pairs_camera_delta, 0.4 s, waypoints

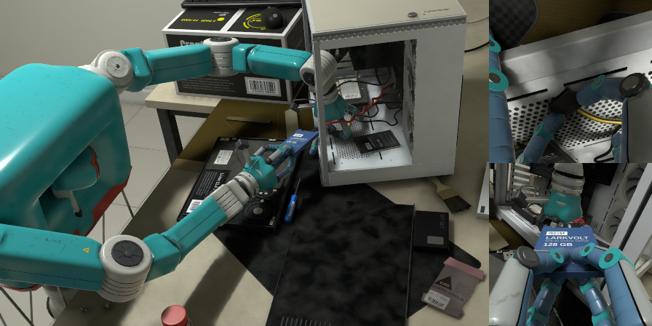R 99 -27 1417, 69 -55 48, 70 67 -24, 7, tips 0 -10 122, 10 0 122, 0 10 122, -10 0 122. L 242 -75 1574, 32 68 66, -52 -45 72, 19, tips 0 17 111, 86 0 117, 0 -16 111, -76 0 121. Camera 936, -14 -79 -59

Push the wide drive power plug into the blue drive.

R: position x=+0 y=+0 z=+0 rotation rx=+0.1 ry=+0.0 rz=-0.1 grip=-7 thumb thumb_x=+0 thumb_y=+16 thumb_z=-10 index index_x=-32 index_y=+3 index_z=-29 middle middle_x=+0 middle_y=-31 middle_z=-27 ring ring_x=+28 ring_y=+3 ring_z=-21 | L: position x=-6 y=-10 z=-2 rotation rx=+0.1 ry=-0.4 rz=-0.5 grip=-15 thumb thumb_x=+0 thumb_y=-10 thumb_z=-6 index index_x=-1 index_y=+0 index_z=+0 middle middle_x=+0 middle_y=+15 middle_z=-10 ring ring_x=+0 ring_y=+0 ring_z=+0
